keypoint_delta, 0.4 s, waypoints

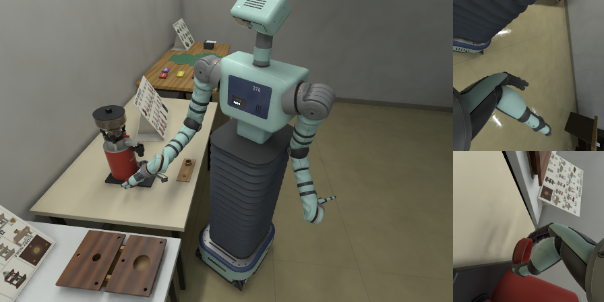R -403 840 797, -52 71 48, -68 0 -74, 52, tips 13 7 105, 18 72 106, 3 72 105. L 546 893 787, 88 -7 46, 22 -82 -53, 81, tips 13 10 103, 18 -89 104, 3 -90 105. Base. Camera 1633, 3 62 79, 100 -5 0

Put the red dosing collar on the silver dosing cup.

R598456615472498479502499492t500514499i500492500m500494499 L500500501501500499501500499 B500500500
